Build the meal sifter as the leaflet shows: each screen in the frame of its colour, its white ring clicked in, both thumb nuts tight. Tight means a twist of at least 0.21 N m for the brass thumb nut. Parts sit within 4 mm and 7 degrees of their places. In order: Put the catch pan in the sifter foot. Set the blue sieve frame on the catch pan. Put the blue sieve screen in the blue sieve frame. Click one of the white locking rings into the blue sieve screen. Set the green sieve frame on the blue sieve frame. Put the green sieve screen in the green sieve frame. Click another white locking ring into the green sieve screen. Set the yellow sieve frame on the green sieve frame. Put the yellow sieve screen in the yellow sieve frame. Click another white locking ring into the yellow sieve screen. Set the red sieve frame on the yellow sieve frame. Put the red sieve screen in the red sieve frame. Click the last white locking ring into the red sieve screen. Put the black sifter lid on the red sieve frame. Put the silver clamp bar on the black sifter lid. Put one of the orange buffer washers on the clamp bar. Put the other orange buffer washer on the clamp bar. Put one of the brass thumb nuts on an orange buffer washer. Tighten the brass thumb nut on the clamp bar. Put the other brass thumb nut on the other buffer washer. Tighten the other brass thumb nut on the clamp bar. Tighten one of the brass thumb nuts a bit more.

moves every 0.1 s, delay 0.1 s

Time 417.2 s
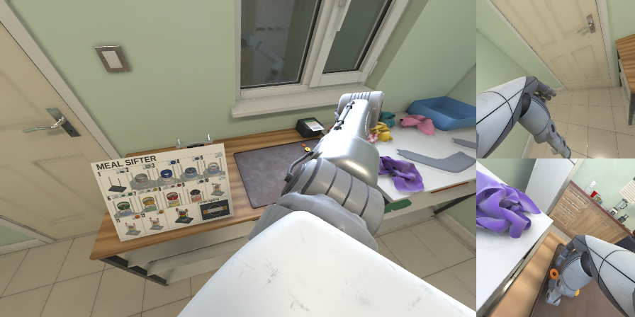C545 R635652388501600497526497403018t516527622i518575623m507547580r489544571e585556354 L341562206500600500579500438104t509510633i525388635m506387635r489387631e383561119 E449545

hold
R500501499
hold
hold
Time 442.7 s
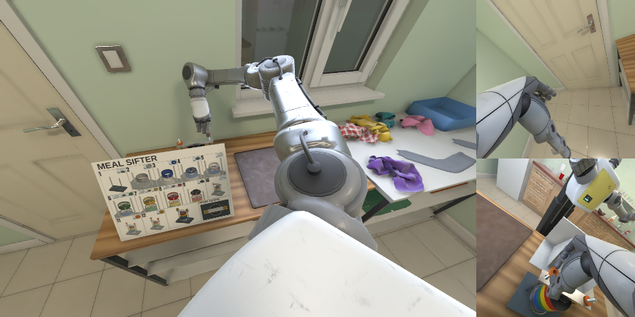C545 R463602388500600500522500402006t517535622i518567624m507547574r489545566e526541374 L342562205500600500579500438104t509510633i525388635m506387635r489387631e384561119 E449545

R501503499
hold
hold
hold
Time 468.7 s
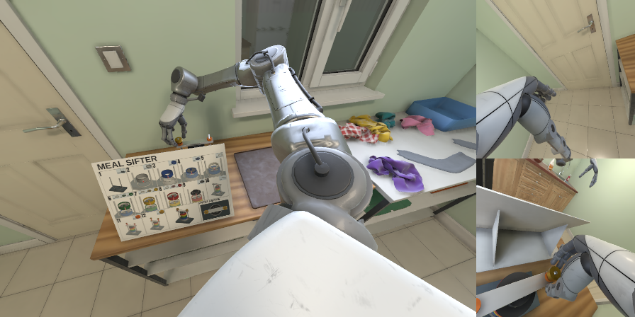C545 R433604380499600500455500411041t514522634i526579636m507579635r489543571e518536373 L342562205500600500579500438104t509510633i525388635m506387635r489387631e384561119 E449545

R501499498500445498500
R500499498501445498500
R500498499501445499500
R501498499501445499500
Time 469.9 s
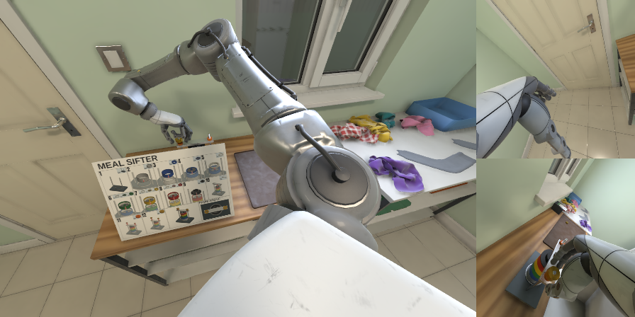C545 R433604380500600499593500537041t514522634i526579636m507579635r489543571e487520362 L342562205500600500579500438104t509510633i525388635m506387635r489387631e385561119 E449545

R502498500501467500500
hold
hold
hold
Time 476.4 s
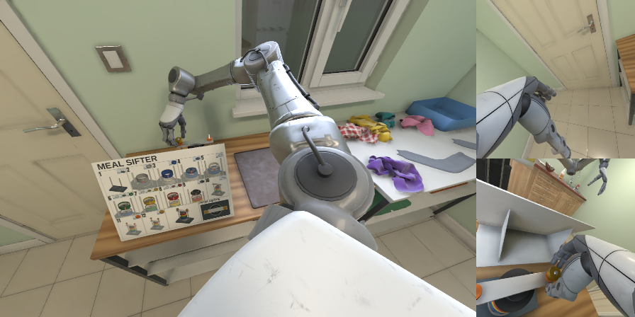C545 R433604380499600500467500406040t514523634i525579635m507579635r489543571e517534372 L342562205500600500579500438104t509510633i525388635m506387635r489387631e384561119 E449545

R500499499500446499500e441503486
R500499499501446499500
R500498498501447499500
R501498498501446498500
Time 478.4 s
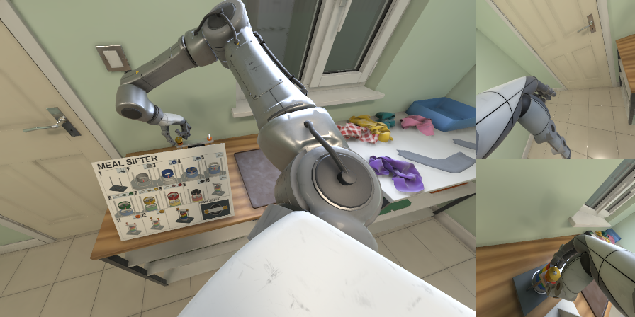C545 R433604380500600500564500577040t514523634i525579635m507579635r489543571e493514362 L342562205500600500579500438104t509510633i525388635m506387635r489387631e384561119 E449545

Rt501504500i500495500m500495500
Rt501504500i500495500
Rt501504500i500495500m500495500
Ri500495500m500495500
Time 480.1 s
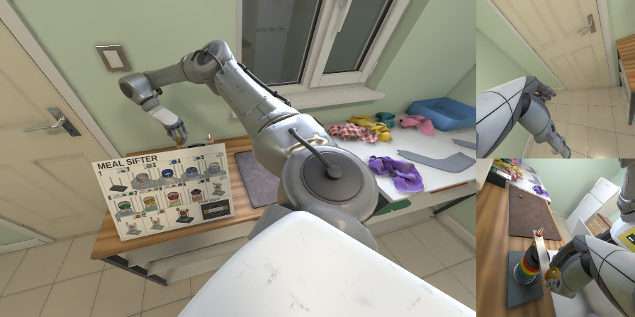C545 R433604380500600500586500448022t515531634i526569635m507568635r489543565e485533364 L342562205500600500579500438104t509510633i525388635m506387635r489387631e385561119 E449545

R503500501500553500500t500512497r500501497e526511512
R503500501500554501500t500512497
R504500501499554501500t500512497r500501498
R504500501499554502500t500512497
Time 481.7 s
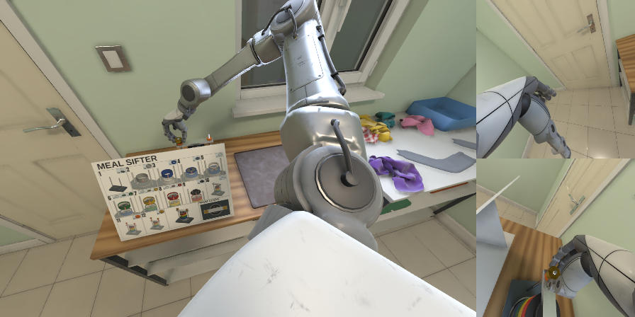C545 R432604380500600499402500522021t515531633i526569635m506568634r489547560e530508366 L342562206500600500579500438104t509510633i525388635m506387635r489387631e384561119 E449545

Rt500511497
Rt500511497
R503500499500500500500t500509498i499493499m500496499
Rt500504499i499497499m500498499
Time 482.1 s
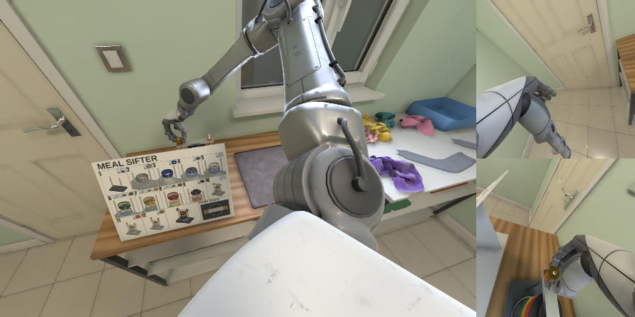C545 R433604380500600500404500528021t515531633i526569635m506568635r489547560e527503364 L342562205500600500579500438104t509510633i525388635m506387635r489387631e384561119 E449545

Rt500499500i500500499m500500499
Ri500501500m500501500
Rt500499500
Rt500499500i500501500m500501500
Rt500497500i500502500m500502500
Rt499494500i500506499m500508499r500499502
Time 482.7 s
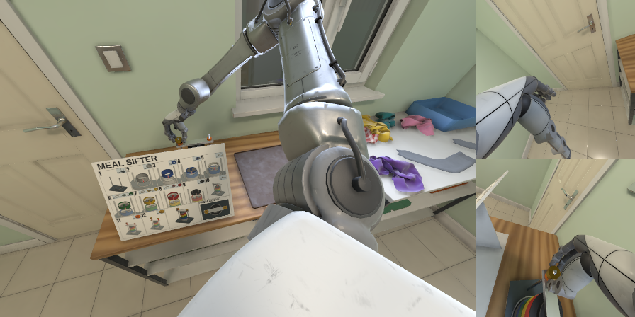C545 R433604380500600500404500528025t515530633i526572635m506571635r489547560e527503364 L342562205500600500579500438104t509510633i525388635m506387635r489387631e384561119 E449545

Rt499494501i499508500m500510500r500499505
Ri499505500m500507500r500499506
R500499500500499500500m500502501r500499506
R500500499500487500500t500499500r500499505
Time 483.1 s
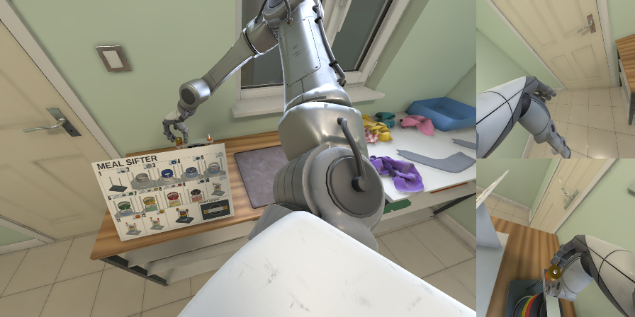C545 R433604380500600500404500528040t514524634i526579635m507580635r489546565e527503364 L342562206500600500579500438104t509510633i525388635m506387635r489387631e384561119 E449545

R501500499500472500500r500498504
R503499502500462500500r500499503
R503498503500455501500r500499502
R502499501499449501500e487536510
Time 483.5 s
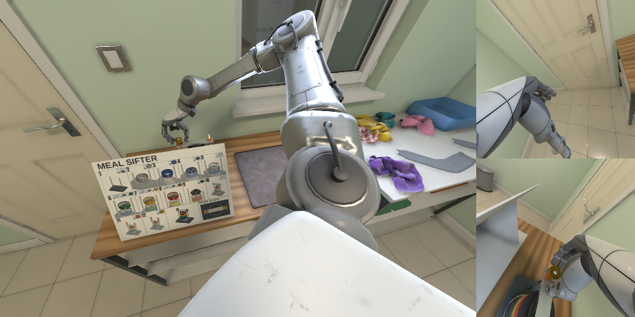C545 R433604380502600501401502486040t514523634i525579635m507579636r489544570e534519369 L342562205500600500579500438104t509510633i525388635m506387635r489387631e384561119 E449545

R500499499499446501500
R499499498499446501500
R500499499499446500500
R500499500499447500500
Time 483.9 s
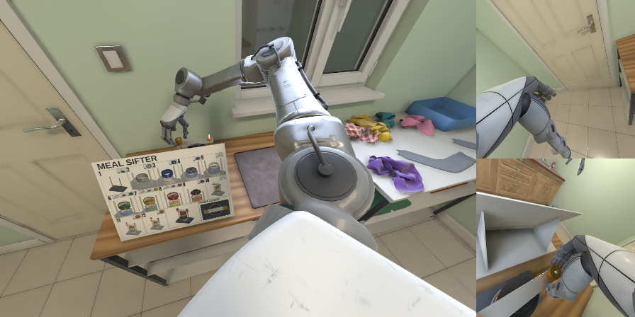C545 R433604381500600501439500421040t514523634i525579635m507579636r489543571e525531373 L342562206500600500579500438104t509510633i525388635m506387635r489387631e384561119 E449545

R500499499500447499500
R500499499501446499500e439505489
R500498499501446499500
R500498498501446499500
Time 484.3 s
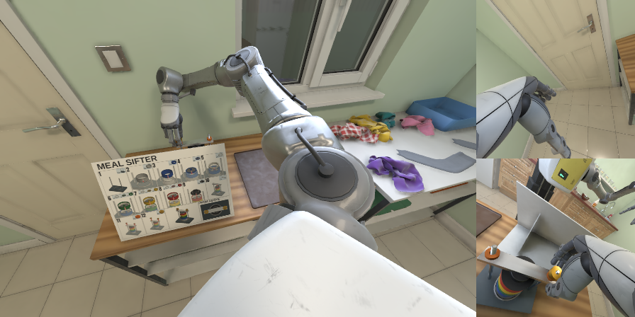C545 R433604381498600500513500401040t514523634i525579635m507579636r489543571e504536371 L342562205500600500579500438104t509510633i525388635m506387635r489387631e384561119 E449545

R501499498501446498500
R501498499501446498500e462490484
R501498500501447499500
R501498500501447499500
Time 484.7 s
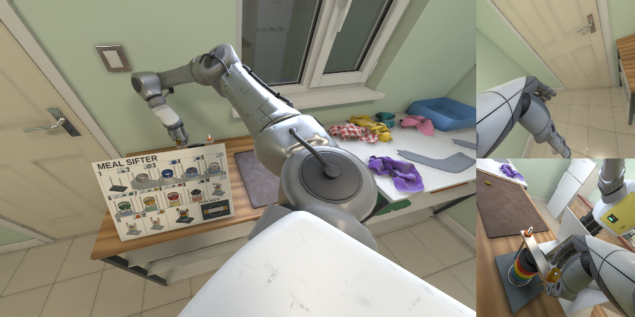C545 R434605381499600499579500439040t514523634i525579635m507579636r489543571e488534365 L342562205500600500579500438104t509510633i525388635m506387635r489387631e385561119 E449545

R501498500501446499500
R501498500501446499500e496475492
R502498500501446499500
R502498500501446500500
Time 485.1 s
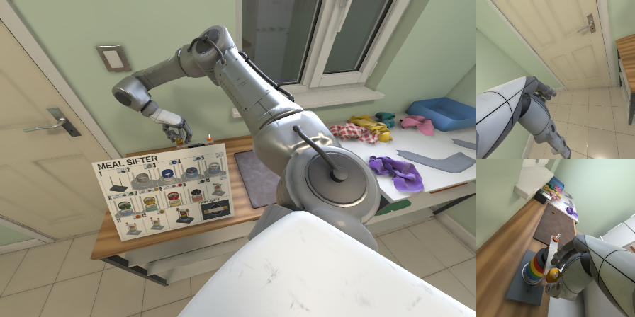C545 R434604381500600499599501512040t514523634i525579635m507579636r489543571e485525362 L342562205500600500579500438104t509510633i525388635m506387635r489387631e385561119 E449545

R501498500501447500500
R501498500501452500500
R501498500501470500500
R501499500500489500500
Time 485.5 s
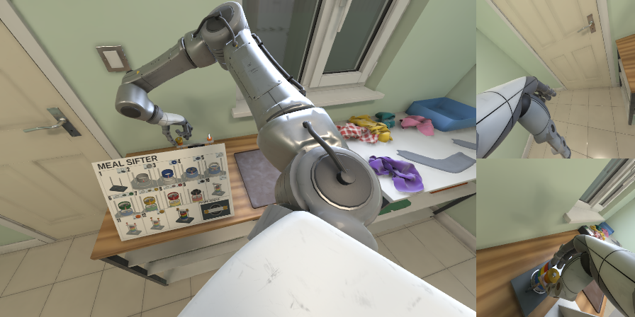C545 R434604381500600500567500574040t514523634i525579635m507579636r489543571e492515362 L342562205500600500579500438104t509510633i525388635m506387635r489387631e384561119 E449545

hold
hold
Rt500502500i500498500m500497500
Rt501505500i500495500m500495500
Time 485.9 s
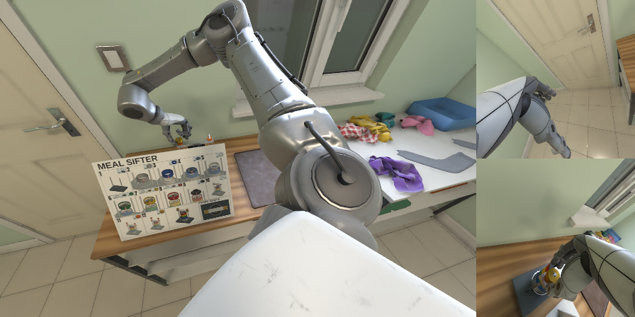C545 R433604381501600500564500577040t514523634i525579635m507579636r489543571e493514362 L342562205500600500579500438104t509510633i525388635m506387635r489387631e385561119 E449545

Rm500495500
Rt500499500i500495500m500495500
Rt500499500i500495500m500495500
Ri500495500m500495500
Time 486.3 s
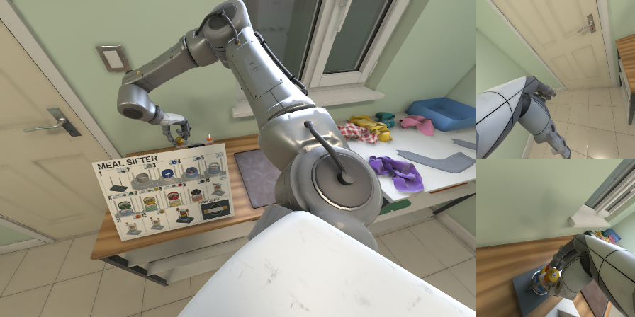C545 R433604381500600500564500577032t514524634i525573635m506573636r489543571e493514363 L342562205500600500579500438104t509510633i525388635m506387635r489387631e385561119 E449545

Ri500495500m500494500
R502499500i500495500m500494500
Ri500495500m500494500
Ri500495500m500494500
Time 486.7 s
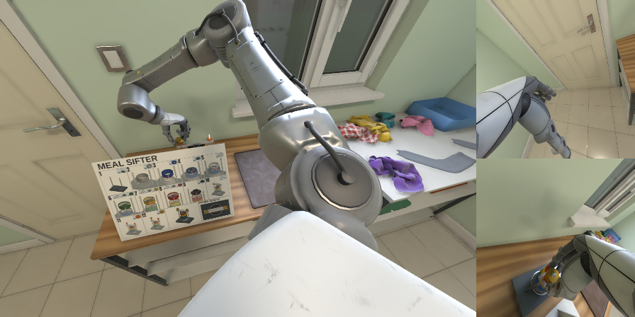C545 R434604381500600500564500577026t514524634i525567635m506566636r489543571e493514362 L342562205500600500579500438104t509510633i525388635m506387635r489387631e385561119 E449545

R501499500500505500500i500495500m500499500
R501500500500523500500t501506499i500499499m500498498
R501500500500542501500t501512498i499498498m500496497r500500498
R501500500500552500500t501516497i499496498m500493497r500500497
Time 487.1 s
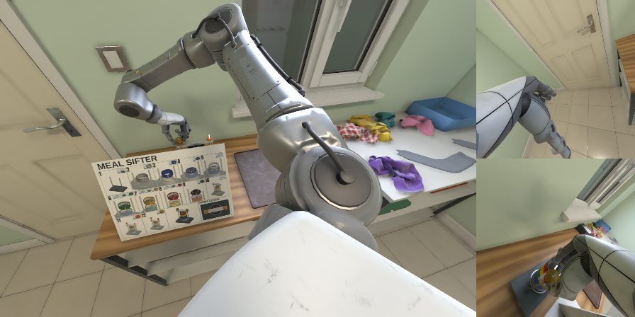C545 R433604381500600500580500561024t514525634i526564635m507565636r489543571e491515362 L342562205500600500579500438104t509510633i525388635m506387635r489387631e384561119 E449545

R501500500500554500500t501515497i499494498m500492497r500500497
R501500500500553500500t501514497r500500497
R502500501500553500500t501512497m499490496r500500497
R502500502500553500500t500512497r500500497
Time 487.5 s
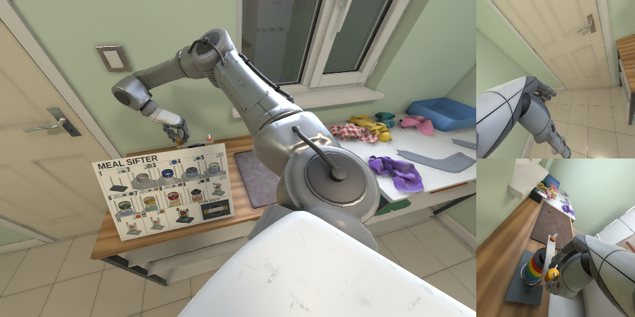C545 R433604381500600500599500487022t515527634i526565635m507565636r489543567e485526363 L342562206500600500579500438104t509510633i525388635m506387635r489387631e384561119 E449545

R502500503500553501500t500512497r500500497
R502500503500554501500t500511498r500501497
R502500503500554501500t500511498i498493498r500501497
R503501503500554501500t500511498m501491496e532508513
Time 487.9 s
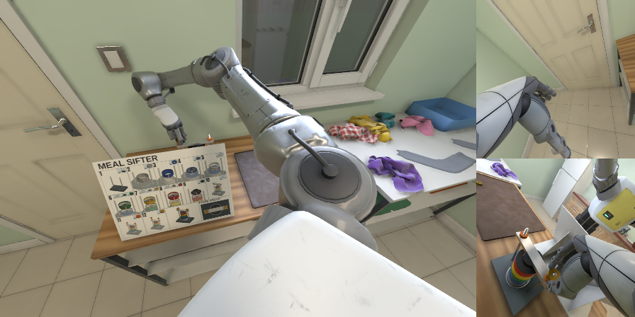C545 R433604380501600500561500421021t515528634i526565635m506566636r489544563e488535366 L342562206500600500579500438104t509510633i525388635m506387635r489387631e385561119 E449545

R503501504500554501500t500510498r500501498
R503500504500554501500t500510498
R504501504500554501500t499509498i498491497r500501499
R504501504500554501500t499509498r500502499
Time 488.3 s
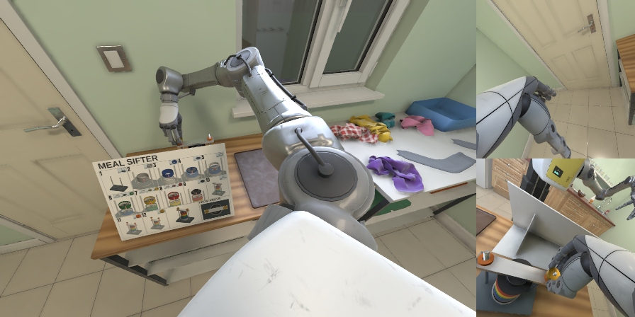C545 R433604380501600500488500401021t515529634i526566636m507567636r489545561e504536371 L342562206500600500579500438104t509510633i525388635m506387635r489387631e385561120 E449545

R504501504500554501500t499509498e553486503
R505501504501554501500t499508498i498492498e549484500
R505501503501554501500t499508498e544483497
R505501503501554501500t499508498e536478494
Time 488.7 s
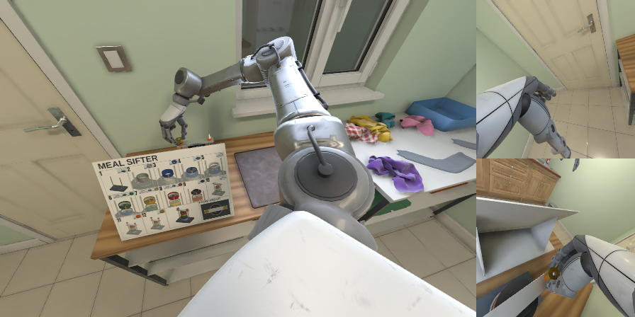C545 R433604381502600500421501438022t515530634i526567636m507568636r489547560e525531373 L342562206500600500579500438104t509510633i525388635m506387635r489387631e384561120 E449545

R505501503501551502500t499508498i498490497e524469491
R505501503501542502500t499508498e509468491
R505501502500534501500t499508498i498491497m499488495
R504502501500530500500t499508498
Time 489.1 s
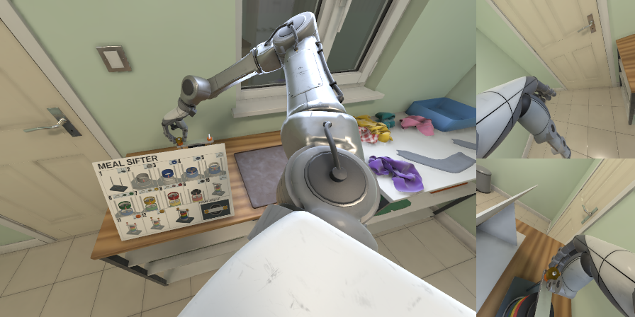C545 R432604381500600500400500501021t515530634i526567636m507567636r489547560e535519370 L342562206500600500579500438104t509510633i525388635m506387635r489387631e384561120 E449545

R505501502501524500500t499508498i498491497m499488495
R506500502501512499500t499508498i498490497
R506500502501503499500t499508498i498491497
Rt499508498i498490497
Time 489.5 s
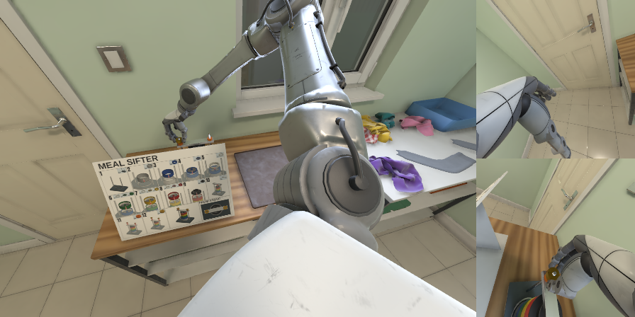C545 R433604381500600499404500528021t515529634i527567636m507566636r489547560e529506365 L342563206500600500579500438104t509510633i525388635m506387635r489387631e385561120 E449545

Rt499508498i498491497
Rt499504499i499495499m500494498
R505501501t500501500i500499500m500499500
Rt500499500i499500500m500501500
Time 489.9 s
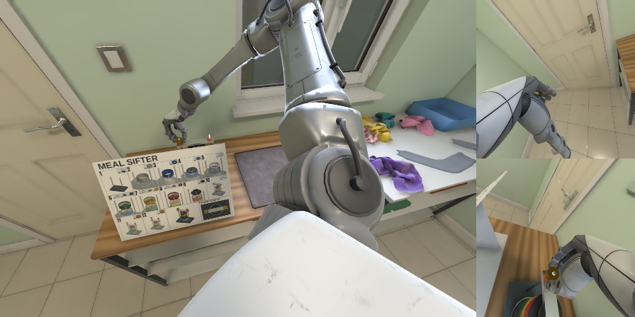C545 R433604381500600500404500528022t515530634i527568636m507567636r489547560e528505365 L342562206500600500579500438104t509510633i525388635m506387635r489387631e385561119 E449545

Rt500499500i499500499
Rt500498500i499500499m500500499
Rt500498500m500500499
Rt499495500i499502499m500504499
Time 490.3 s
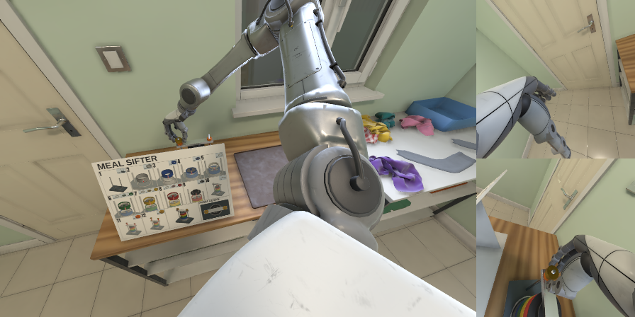C545 R433604381500600500404500528026t515528634i527571636m507569636r489547560e528505365 L342562205500600500579500438104t509510633i525388635m506387635r489387631e384561119 E449545

Rt499492500i499508499m500511499r500498505
Ri499510499m500514499r500497507
Rt499497500i498509500m500508500r500497507
Ri499502500m500501500r500499506
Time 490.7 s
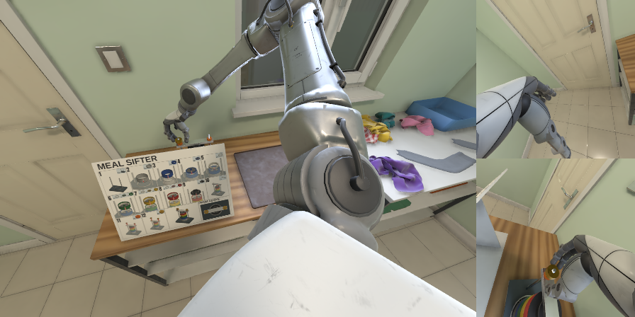C545 R433605381500600500404500528043t514521634i526579635m507580635r489544566e528505365 L342562205500600500579500438104t509510633i525388635m506387635r489387631e384561119 E449545

Rt500502500i499498500
R501499499500493500500i500497500r500500503
R500500499500479500500
R502500500500469500500
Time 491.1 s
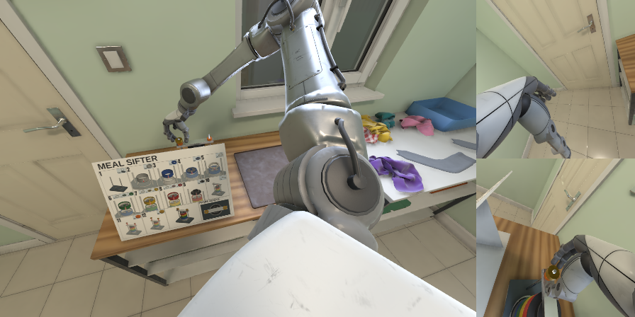C545 R433604381501600500402501521041t514522634i525579635m507579635r489544571e529507366 L342562206500600500579500438104t509510633i525388635m506387635r489387631e384561119 E449545

R503499502500461500500
R502499501499453501500
R501499500499448501500
R500499499499446501500e463526507
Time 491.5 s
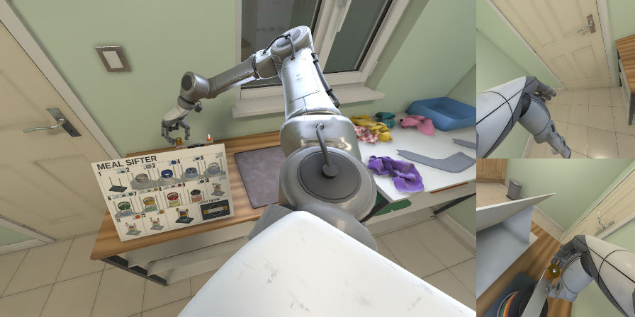C545 R433604381501600501408501461040t514523634i525579635m507579635r489544571e534525371 L342562205500600500579500438104t509510633i525388635m506387635r489387631e384561119 E449545

R499499499499446500500
R500500499499446500500
R500500499500446499500
R500499499500447499500
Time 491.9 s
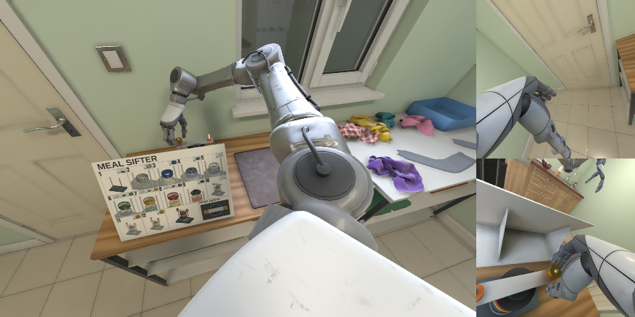C545 R433605381499600500463500407040t514523634i525579635m507579635r489544571e518535373 L342562205500600500579500438104t509510633i525388635m506387635r489387631e384561119 E449545

R500498499500446499500
R500499499501446499500e445502485
R500499498501446498500
R500498498501446498500
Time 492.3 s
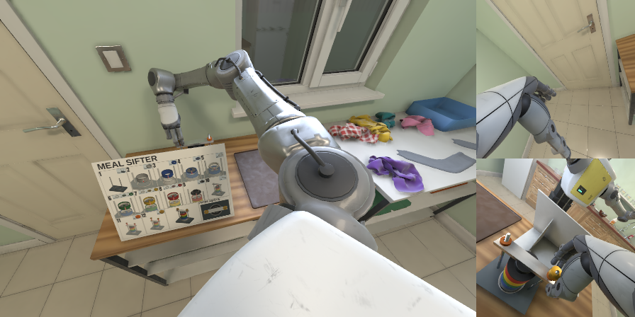C545 R433605381498600500539500408040t514523634i525579635m507579635r489544571e497538369 L342562205500600500579500438104t509510633i525388635m506387635r489387631e385561119 E449545

R501498499501447499500
R502499500501447499500
R501499500501446499500e485479489
R501498500501446499500
